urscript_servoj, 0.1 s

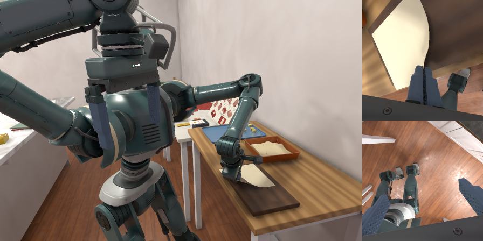R joints 6 135 28 107 -35 102 -148, 294 -295 432, 0 0 -100, 0 -100 0, 110. L joints 104 17 -120 115 -87 94 91, 354 153 77, 2 54 -84, -2 -84 -54, 2. Torso joints 439. Base. Camera 552 -542 563, -51 79 -33, 85 52 -5
servoj([0.1099, 2.3620, 0.4929, 1.8588, -0.6139, 1.7800, -2.5766]) # right
rq_move(0) # right
servoj([1.8129, 0.3045, -2.0979, 2.0012, -1.5253, 1.6324, 1.5944]) # left
rq_move(251) # left
set_torso([0.439])
set_base([0.000, 0.000, 0.0000])

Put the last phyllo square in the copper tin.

servoj([1.9057, 0.3910, -2.0597, 2.0580, -1.4615, 1.6896, 1.5430]) # left
rq_move(247) # left
set_base([0.000, 0.000, -0.0002])
